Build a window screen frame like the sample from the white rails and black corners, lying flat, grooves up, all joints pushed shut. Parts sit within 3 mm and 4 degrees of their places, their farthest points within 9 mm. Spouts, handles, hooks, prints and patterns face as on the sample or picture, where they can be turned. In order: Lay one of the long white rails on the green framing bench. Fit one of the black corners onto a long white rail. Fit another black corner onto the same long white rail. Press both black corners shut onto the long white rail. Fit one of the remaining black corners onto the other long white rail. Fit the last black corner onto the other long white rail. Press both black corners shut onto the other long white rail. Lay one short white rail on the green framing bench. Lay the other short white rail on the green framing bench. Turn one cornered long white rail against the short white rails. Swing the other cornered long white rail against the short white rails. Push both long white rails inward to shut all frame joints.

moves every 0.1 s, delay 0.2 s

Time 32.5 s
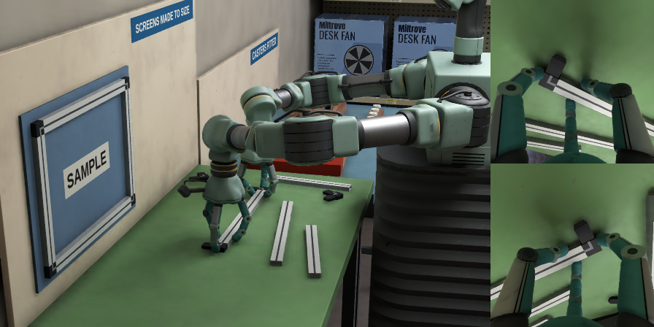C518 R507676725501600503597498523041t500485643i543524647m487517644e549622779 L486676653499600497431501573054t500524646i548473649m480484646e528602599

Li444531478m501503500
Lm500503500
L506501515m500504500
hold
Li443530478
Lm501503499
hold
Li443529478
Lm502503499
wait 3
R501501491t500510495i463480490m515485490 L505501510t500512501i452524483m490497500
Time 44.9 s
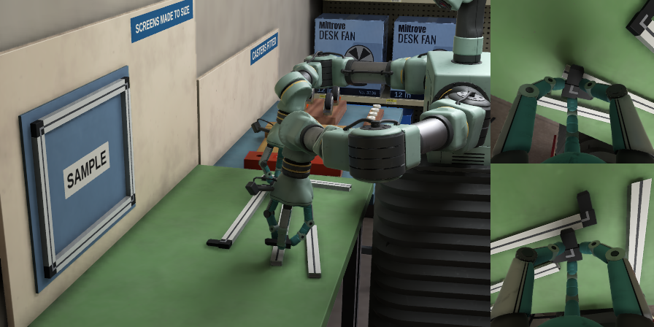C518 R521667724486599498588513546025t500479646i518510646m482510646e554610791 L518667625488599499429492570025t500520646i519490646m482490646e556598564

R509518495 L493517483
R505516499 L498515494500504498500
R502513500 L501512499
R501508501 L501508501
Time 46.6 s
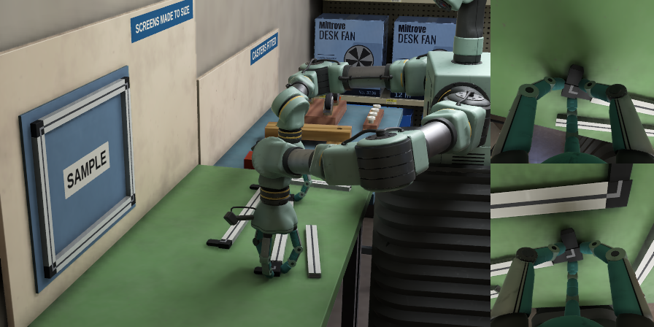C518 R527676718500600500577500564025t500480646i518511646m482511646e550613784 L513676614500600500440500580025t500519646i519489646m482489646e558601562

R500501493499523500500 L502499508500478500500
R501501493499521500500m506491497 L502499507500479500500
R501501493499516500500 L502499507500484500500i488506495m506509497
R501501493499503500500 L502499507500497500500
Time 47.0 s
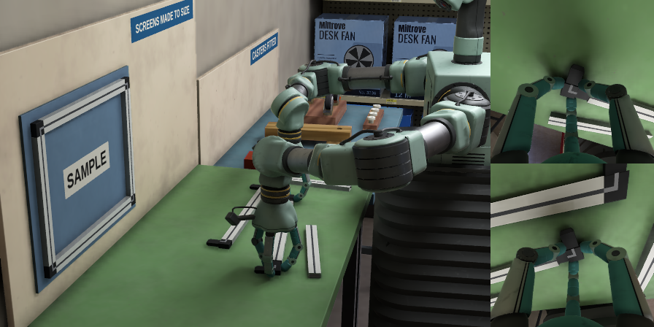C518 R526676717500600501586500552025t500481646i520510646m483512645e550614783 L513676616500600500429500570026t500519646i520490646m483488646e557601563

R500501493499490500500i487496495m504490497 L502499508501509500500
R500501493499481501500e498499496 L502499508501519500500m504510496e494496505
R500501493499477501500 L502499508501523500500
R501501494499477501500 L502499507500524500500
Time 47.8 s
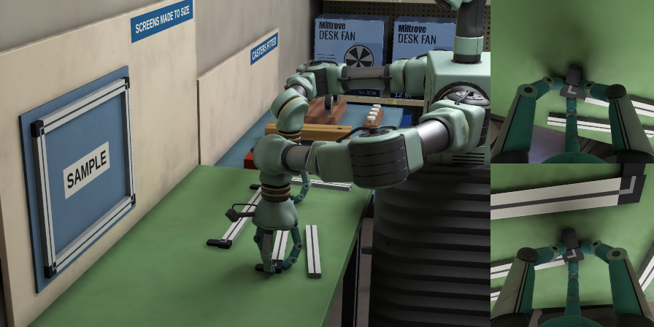C518 R526676715500600501577500563025t500481645i518512646m483512646e548613781 L513676618500600499440500580026t500518646i520488646m482488646e555600564

R501501493499517501500i490493495 L502499506501482500500
R501501495499513501500 L502499505501486500500
Lt501493497i487507495
hold
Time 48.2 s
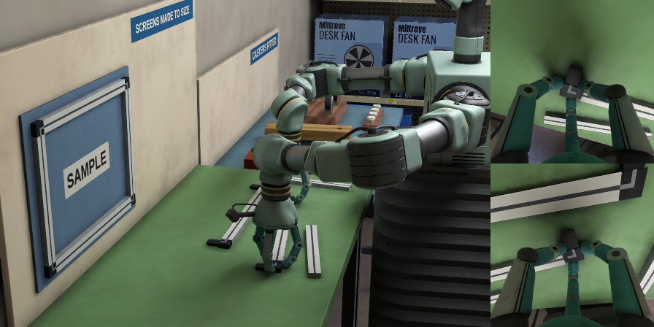C518 R526676713500600501583499556025t500481645i519512646m483512646e548614780 L513676619500600499433500574026t500518646i520488646m483487646e555601565

Ri487495496m505488497 Lt501494497i486505494m505511497
hold
hold
R502501498500504500500t500503499i493498498m503495499 L502499503501497500500t501497498i492503497m503505498
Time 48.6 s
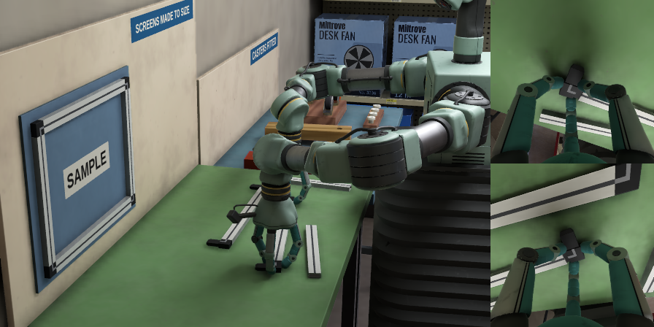C518 R526676713500600500586500550026t500481645i520511646m483513645e548615780 L513676619500600499428500569026t500518646i521489647m483488646e555601564

R503501498500507500500t500501500i500500499m500500499 L502499502501494500500t500499500i500500501m499500500
R504501499499511500500t500499500i501501500m499501500 L502499500501492500500t500501500i501499500m498499500
R505501499499511500500t500497500i502502500m497501500 L502499500500492500500t500503500i502498500m497499500
R504501495499509500500 L502500504500494500500t500504500i502498500m497499500
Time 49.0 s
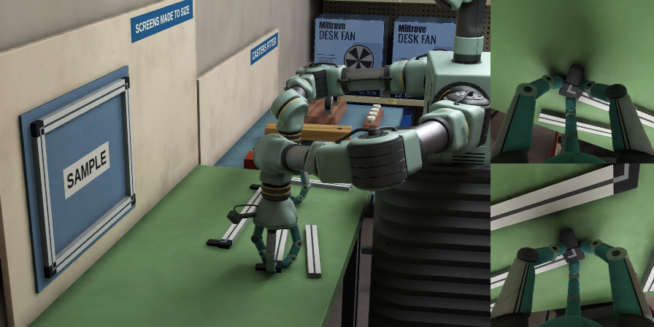C518 R526676713500600501588500548026t500481646i520511646m484514646e548615779 L513676619500600500426500567027t500519646i522489647m483487646e555601564

R502501490 L503500510
R500501486m498500500 L504499516i501498500
R499501483 L504500519m499500500
R499501482i494500499 L504500520i495501499m500501500
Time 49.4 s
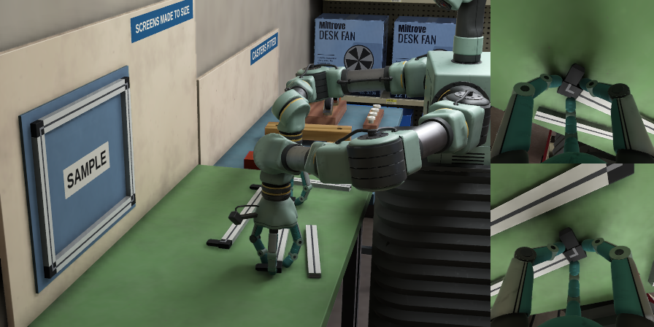C518 R527676712500600500592500539033t500478646i525512646m482515645e548616779 L513676620500600500421500562035t500522646i526487647m480485646e555602565

R499502482499501500500i489497498m500499500 L504501519501499499500i490504499
R499502484499505500500i484495498m501499500 L504501518501495500500i485507498
R499502485499507501500i480492497 L504501516501493500500i479509497
R500503486498501501500i475489495m501498500 L503501515501499500500i474512495
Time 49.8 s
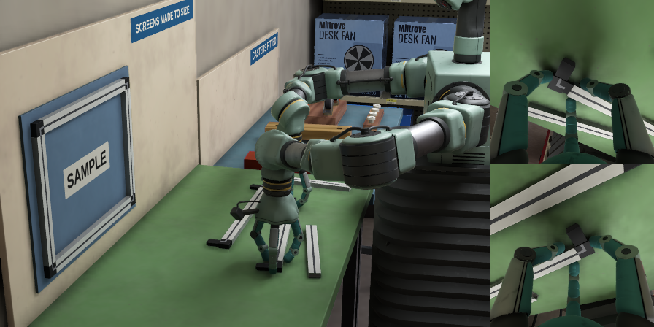C518 R526676707500600501593499538042t500478646i536519648m480515646e546616774 L514676625499600499421500561046t500523646i539480649m479486646e552602567

R500503486498492501500i470488493 L503501514502508499500i471512494
R500503487497486500500i466486492 L503501514502515499500i467514492m501502499
R500503487497485500500i461483490 L503501514502515499500i463517490
R500502487497494501500i458479487m501497499 L503501514502506500500i459521488m501502499
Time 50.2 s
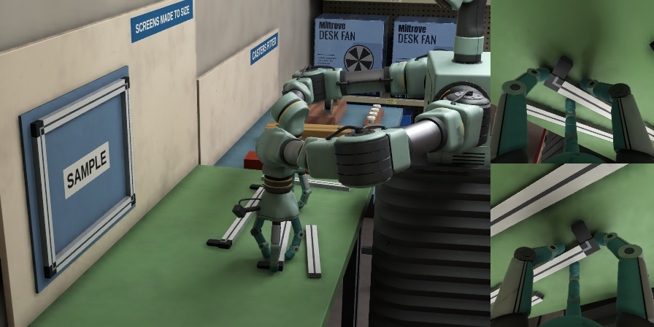C518 R526676705500600503594499535047t500478646i542523649m481516646e545615770 L515676628499600498419501559049t500523646i544478649m479484647e549602569

R500503487497504501500i454474484 L503501514502496500500i456526486
R500502487496508501500i451470481 L503501514503492500500i452529483
R500502487i448468478 L503501514i449532480m500503499
Ri446469476m501496499 Li445532478
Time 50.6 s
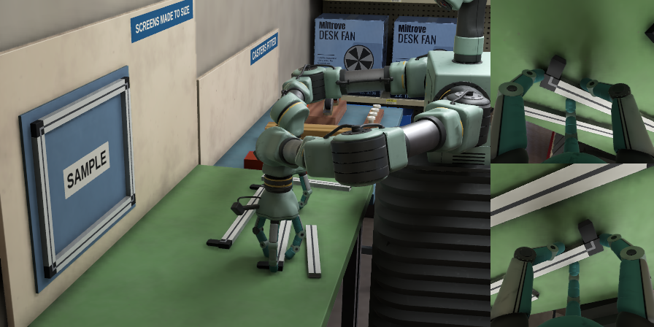C518 R526676703500600504590498543050t500478646i544529649m481515646e544614769 L515676629499600498424501565052t500523646i546471649m480485646e548602570

hold
Li444530478m501503500
Rt500501500i467483492m501494500
Rt500509497i484492497m511490495
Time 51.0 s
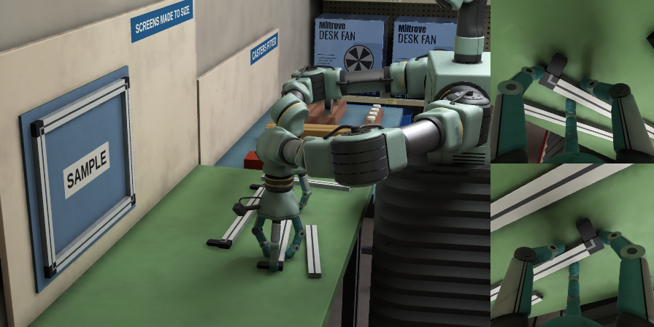C518 R526676703501600504593498537050t500478646i546526649m481515646e544615768 L515676629499600497420501560053t500523646i549474649m479485646e548602571

Rt500517492i475487494m520485488
Rt500518491i464481494m523483485
Rt500516491 Li447527478
Rm519481486 Li447526478
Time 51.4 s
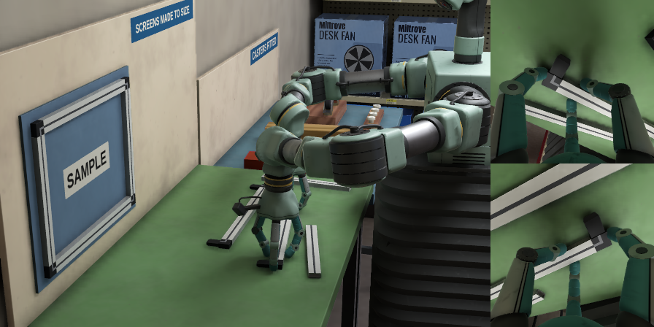C518 R526676702501600503593498538054t500483644i558532646m486515645e544615768 L515676630499600498420501560050t500523646i545477649m479486646e548602571

Rt500515492 Lm503502499
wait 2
Lm504502499
hold
Rt500514492i462480496m519483487 Lt500503500i450524480m501500499
R501500496t500507497i481490501m509491495 L503500507t500518500i458518484m487493499
R502499501t500499500i500500501m500499500 L502500503t500524500i463515487m478489499e501499500
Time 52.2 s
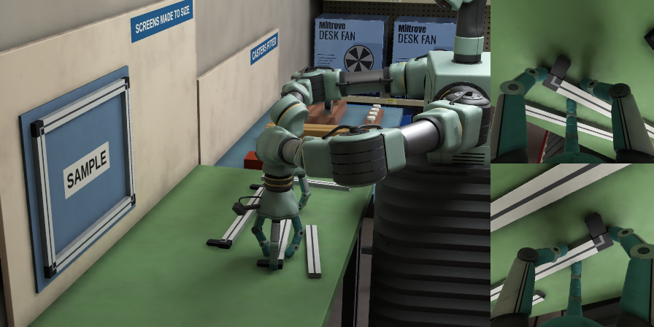C518 R525677702501600503593498537053t500484644i559532646m487516644e544616768 L515676630499600498420501560050t500523646i545477649m479486646e548602571

R503499509t500498500i500500501m498500500 L501500496t500519500i465515488m478489499
R504499517t500497500i498499501m495499500e507506519 L500499489t500510500i471514489m486494500
R504499523t500497500i493496502m495500500 L499499483t500504500i482510492m492496500
R505499526t500484501i497499503m485505501 L499498480i493505497m496498501
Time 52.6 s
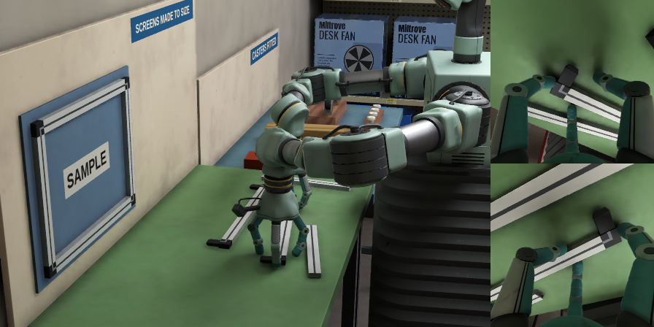C518 R526677703500600501593499538065t500482644i570539643m486519644e545616770 L515676629500600499421500561066t500546646i525482644m460476645e548602570

R505499524t500473502i503503503m473511502 L498498481i503499501m499499501
R504499521t500477502i503503501m471511501 L498498483i522491508
R503500514t500486501i498500500m474509500 L499499489i525489507m503501500
Ri495498500m480505499 Li521491505m504502500
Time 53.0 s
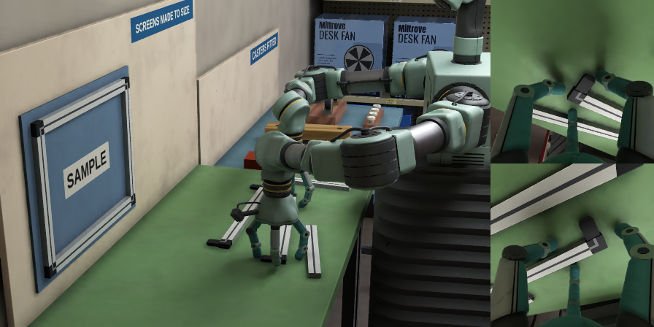C518 R527676711500600500592500538089t500461646i569539646m469523645e547617777 L514676624500600500421500561065t500548646i516487640m454474646e552602567

R502500504i494497500 Li512495501m504502500
Ri494497500m502498501 Li507497500
R501500502i489494500m507498501 Li505497500
Ri489494500m508498501 Li504497500
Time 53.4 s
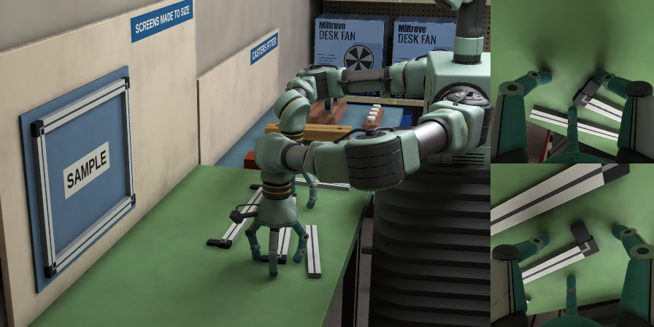C518 R527676713500600500592500538105t500452646i563536647m446529645e549617780 L514676621500600500421500561079t500548646i539478646m457476646e554602565

R501497501t500502500i489494500m510496501 L501496501i503498501
R501486501i489493500m512494501 L501485500
R501474502500499501500i489493500m511494500 L502473501499499501500t500495500i496502500m505502500
R504468508499493505500t500508500i489494500m510494500 L507468505499495505500t500488500i490506500m511506500
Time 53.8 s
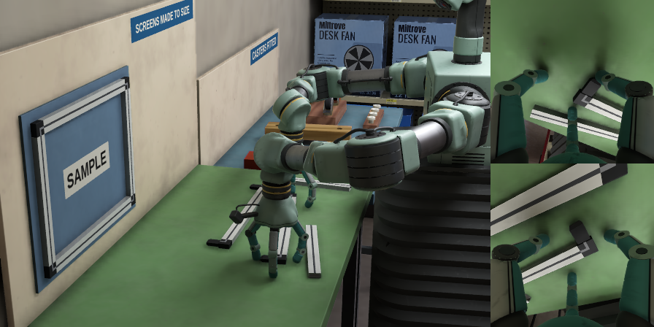C518 R527676713500600500592500538090t500453646i551530646m455526646e549616780 L514676621500600500421500561082t500548646i543475647m458476646e554602565

R509469517499487510500t500511500i489494500m510494500 L513471509499490509500t500488500i490506500
R513475526499482513500t500510500i489494500m504498500 L519478514500487512500t500495500i490506500m505503500
R515480532499480514500t500505500i490494500m504498500 L523482517500485514500t500496500i496503500m504502500
R516485535501479514500t500505499i494497499m507496498 L525487518501485513500t500497500i496502500m503502500
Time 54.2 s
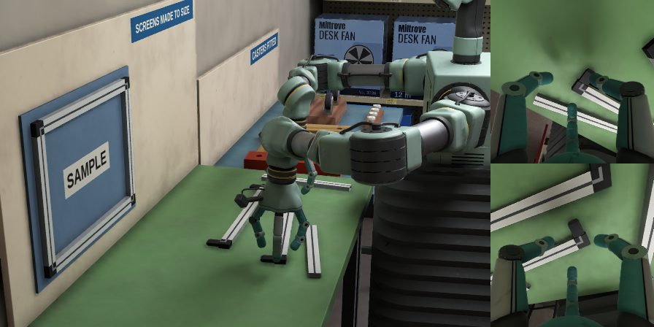C518 R528667716494600499589506546064t500462646i538522646m468518646e549611783 L516667623494600499417495556061t500537646i535480647m467481646e556599564

R516489536503480515500t500512497i487492496m517490495 L525490519502485512500t500496499i496502499m504503499
R517492536504480515500t500501500i498499500m501499500 L525493519503485508500t500500501i499500500m500501500
R517495536506480514500t500504499i492495499m505497499 L525496519504485504500t500497499i495503499m504502499
R516499536507480509500t500494502i504502502m492505503 L524498519504485498500t500501500i499500500m500499500e487499511
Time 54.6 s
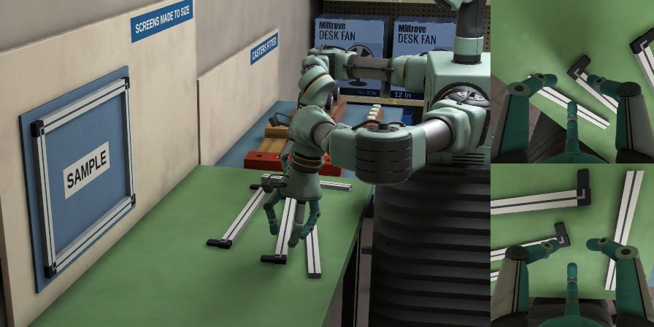C518 R533663727478598497574519564040t500472645i526515644m478512644e557605796 L523663628480598498411483542052t500534646i530483646m471483646e557598563

R516501537509480505500 L523500518504485493500t500501500i501500500
R515505537509481501500 L523503518504485490500t500501501i502499501m499499501
R515508535510481500500 L522506518503485489500
R513513530509481499500 L520510515503484491500
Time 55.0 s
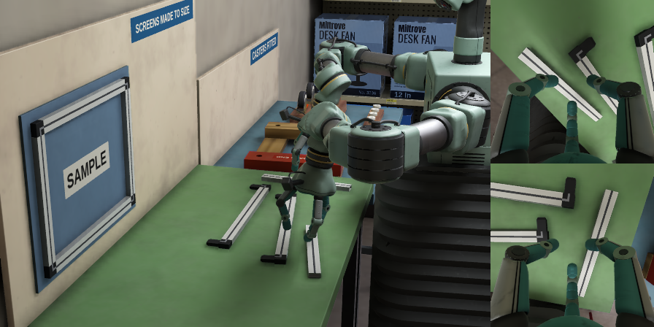C518 R537662738469595499556520581049t500467647i528516646m472516646e566602807 L530663634482598499405483525051t500534646i529483646m471483646e554598565

R510516523508482499500 L515512512502485493500
R506512514506487499500 L510510507
R504507507
L502502501500498499500
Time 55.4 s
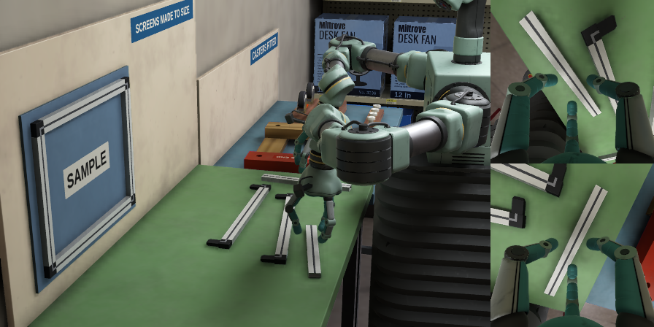C518 R541667748469595502538511592051t500466647i529517646m471517647e574601814 L536666638492600500401492509052t500534647i530483647m471483647e550601569

hold
L501499500
hold
hold
